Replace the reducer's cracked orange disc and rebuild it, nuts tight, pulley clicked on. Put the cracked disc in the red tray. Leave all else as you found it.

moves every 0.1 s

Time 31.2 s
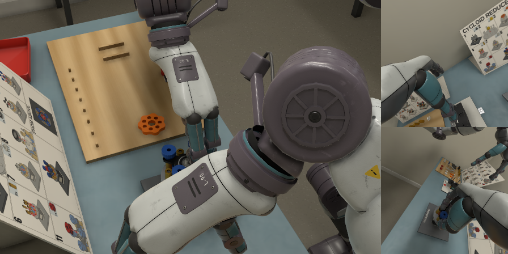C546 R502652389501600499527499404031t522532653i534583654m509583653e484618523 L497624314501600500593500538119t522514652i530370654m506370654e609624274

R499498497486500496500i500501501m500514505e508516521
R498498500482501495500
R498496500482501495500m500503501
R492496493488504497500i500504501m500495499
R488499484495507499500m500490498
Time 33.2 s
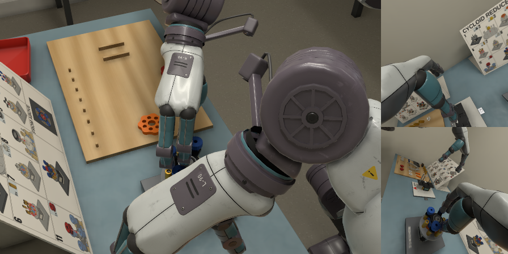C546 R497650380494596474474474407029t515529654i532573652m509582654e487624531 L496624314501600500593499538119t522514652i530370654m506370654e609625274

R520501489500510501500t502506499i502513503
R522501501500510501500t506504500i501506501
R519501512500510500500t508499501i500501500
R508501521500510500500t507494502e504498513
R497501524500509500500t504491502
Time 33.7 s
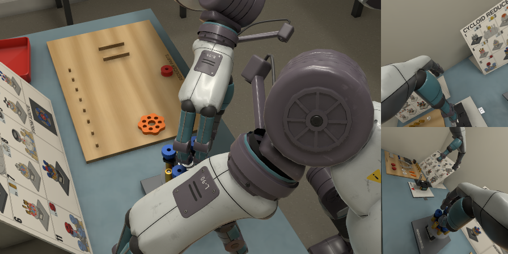C546 R504650383489596475460473413023t526540652i534584655m509583655e486625527 L497624314501600500593500538119t522514652i530370654m506370654e609625274

R485501520500510500500t500490502
R476501512501510500500t495489501
R473501499501510500500t491494500
R476502488501509501500t490502499
R488501480500509501500t494507499
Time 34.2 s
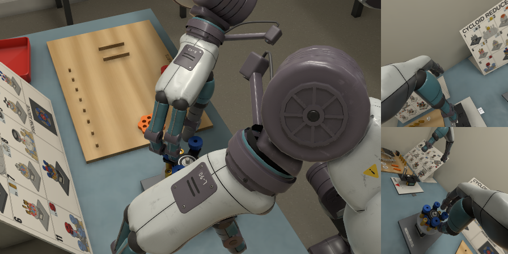C546 R494650385485596478446474420038t519525654i533584655m509583655e486625529 L496624315501600500593500538119t522514652i530370654m506370654e609625274

R501501477500510501500t498509499e488500464
R513500482500510501500t502508500
R521499491500510501500t506505500
R523500503500510501500t508500501
R519501514500510500500t507495502
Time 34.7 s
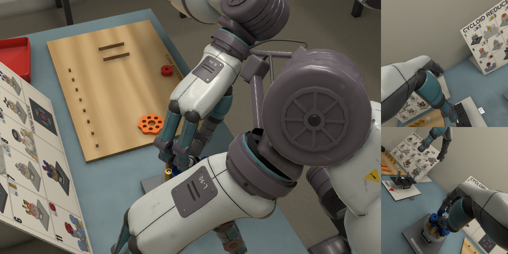C546 R501650380481596480433473431023t521540652i533584655m509583655e482626514 L497624314501600500593499538119t522514652i530370654m506370654e609625274

R508501522500510500500t505493502
R496501524501510500500t501492502e502495511
R485500519501510500500t498492501
R477500511501510501500t492495500
R474501499501509501500t491501499
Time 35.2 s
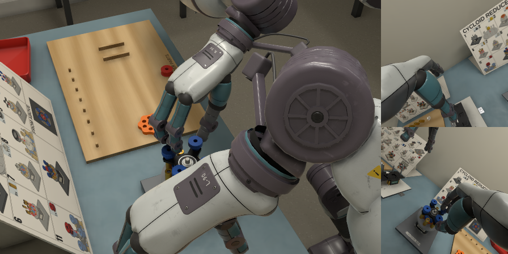C546 R497649389478596484422473443040t524523654i533584655m509583655e483625517 L497624314501600500593500538119t522514652i530370654m506370654e609625274

R478501488501509501500t492507499
R489501480500510500500t498510499
R501500477500510501500t502510499e492497459
R513499482500510501500t507508499
R521499490500510501500t509502500
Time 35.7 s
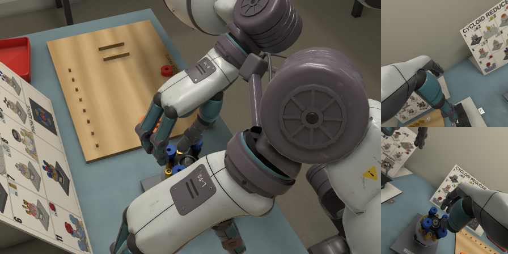C546 R494649382477596488414474455025t516539652i533584655m509583655e480625503 L496624314501600500593499538119t522514652i530370654m506370654e609624274

R523500503500510501500t507497501e496489473
R518501514501510501500t505494502e496477487
R507499521501509501500t502494501e498472502
R497499523501509500500t498493501e500473510
R486500520501510499500t494495501e501472513
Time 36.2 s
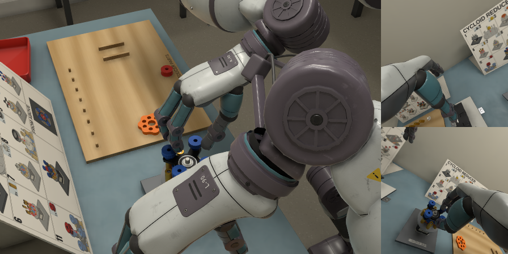C546 R500649389474596492408473472035t530528654i533584655m509583655e479615498 L497624314501600500593500538119t522514652i530370654m506370654e609624274

R479501514501509500500t490499500e501474512
R481500508501506500500t491506499e501478510
R489501505t495510499e502484506
Rt499508499e501492503
Rt501503500
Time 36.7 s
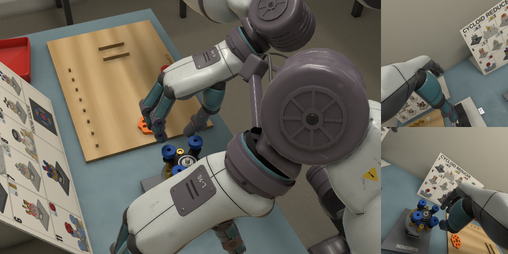C546 R494650393474596495406473478030t519533653i533584655m509583655e479606502 L497624314501600500593499538119t522514652i530370654m506370654e609625274

Rt503500500
R500499500
hold
R501499498e500493498
R500498496500501500500e500485496
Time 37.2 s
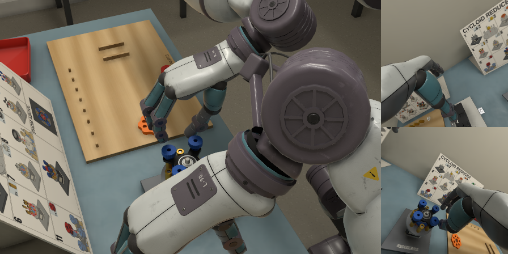C546 R495649392474596495406473478030t521533653i533584655m509583655e479605502 L497624314501600500593499538119t522514652i530370654m506370654e609625274

R494498491500504500500e500480489
R489499486500507500500e500478481
R493500481500509500500e501473469
R502500478500510500500e501472462
R514500482500510501500t506498501e503473459
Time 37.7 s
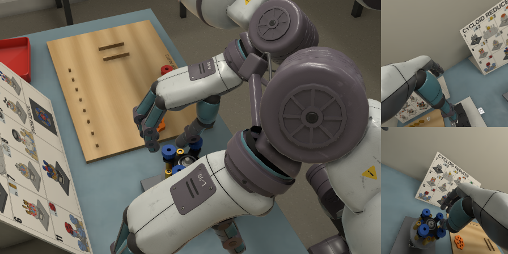C546 R492649385473596498404473492026t519537652i533584655m509583655e480592491 L496624314501600500593499538119t522514652i530370654m506370654e608625274

R521500491500509501500e506472463
R522499504500509501500t503494501e507472474
R519500515500510500500e507475485
R508499522500510500500t498497500e507475498
R498500524501509499500t495498500e507475508
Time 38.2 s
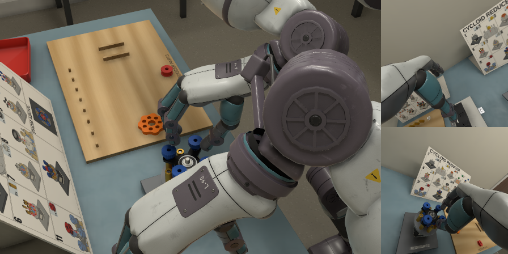C546 R501649389472596502404472508035t527528654i533584655m509583655e483579480 L497624314501600500593499538119t522514652i530370654m506370654e609625274

R486499520501509500500t493501500e508473510
R479500513501509500500t494506500e508475507
R483498507t499506500e508478505
R493495503t500505499e507482504
R500491501500501500500t501501500e505486503
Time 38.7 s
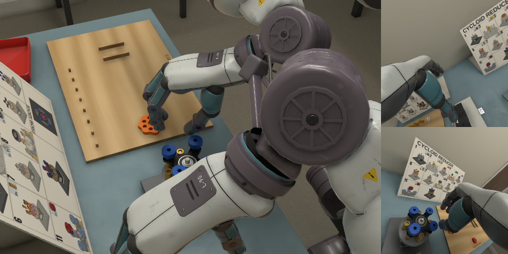C546 R494647395473596505405473517029t520534653i533584655m509583655e487567484 L497624314501600500593499538119t522514652i530370654m506370654e609625274

R504489496500501498500t502500500
R514494486498500490500
R523502478497500483500
R517506483497500481500
R505506493497500484500e495513513
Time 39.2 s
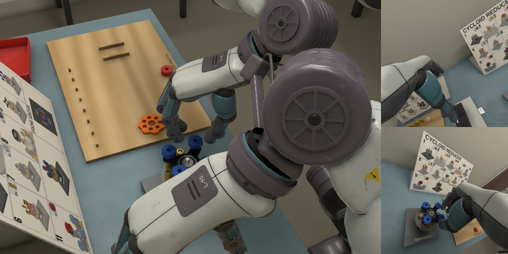C546 R502647388492600503402491518030t521533654i533584655m509583655e486570482 L497624314501600500593499538119t522514652i530370654m506370654e609625274

R498503500498500491500
hold
R500500500499500499500
hold
R500500500
